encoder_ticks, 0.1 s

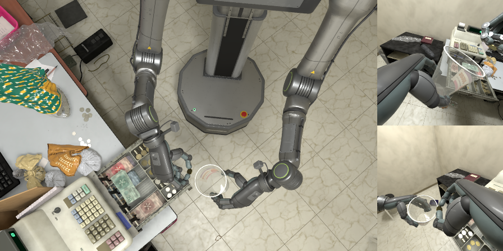R joints 19 11 112 36 -79 36, 643 -145 347, 5 67 -74, 100 -8 0, 6, tips 21 38 128, 22 70 130, 8 53 79, -12 50 70, -26 48 64. L joints 29 -5 76 40 -72 5, 666 -34 231, -28 -63 -72, -94 34 7, 68, tips 18 -14 148, 25 -101 149, 5 -99 149, -15 -94 145, -32 -106 130. Torso joints 945. Camera 705 -141 1278, -23 -3 -97, -10 99 0
2260,2176,3323,2455,1150,2458,6,21,38,128,22,70,130,8,53,79,-12,50,70,-26,48,64,2373,1994,2916,2503,1226,2103,68,18,-14,148,25,-101,149,5,-99,149,-15,-94,145,-32,-106,130,945

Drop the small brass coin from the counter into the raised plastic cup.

2288,2111,3291,2406,1136,2425,0,21,41,127,22,66,128,8,53,79,-12,50,70,-25,48,64,2378,1989,2929,2462,1205,2113,53,18,-22,148,25,-97,149,5,-95,148,-15,-94,145,-32,-107,130,945
